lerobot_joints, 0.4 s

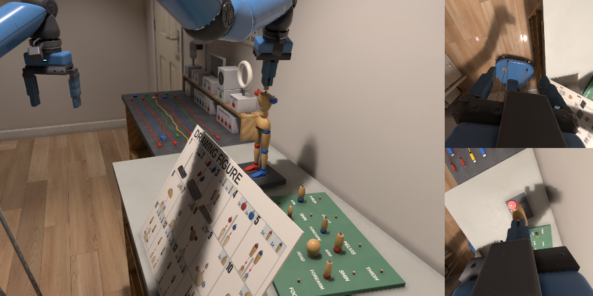R joints 32 48 53 10 -90 -42, 656 -535 1099, 25 4 -97, 18 -98 0, 5. L joints -25 23 93 0 -115 25, 512 13 1061, 0 0 -100, 0 -100 0, 94. Torso joints 840. Base. Camera -329 -408 1325, 91 0 -41, 1 -100 3
{"right_j1.pos": 32.3, "right_j2.pos": 48.4, "right_j3.pos": 52.6, "right_j4.pos": 9.8, "right_j5.pos": -89.9, "right_j6.pos": -41.9, "right_grip.pos": 5, "left_j1.pos": -25.1, "left_j2.pos": 22.6, "left_j3.pos": 92.5, "left_j4.pos": 0.0, "left_j5.pos": -115.0, "left_j6.pos": 25.1, "left_grip.pos": 100, "t1.pos": 840.1, "forward.pos": 0.0, "left.pos": 0.0, "turn_left.pos": 0.0}

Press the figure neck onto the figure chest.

{"right_j1.pos": 32.3, "right_j2.pos": 48.3, "right_j3.pos": 51.3, "right_j4.pos": 9.8, "right_j5.pos": -88.5, "right_j6.pos": -42.1, "right_grip.pos": 0, "left_j1.pos": -25.1, "left_j2.pos": 22.6, "left_j3.pos": 92.5, "left_j4.pos": 0.0, "left_j5.pos": -115.0, "left_j6.pos": 25.1, "left_grip.pos": 100, "t1.pos": 840.2, "forward.pos": 0.1, "left.pos": 0.1, "turn_left.pos": 0.0}
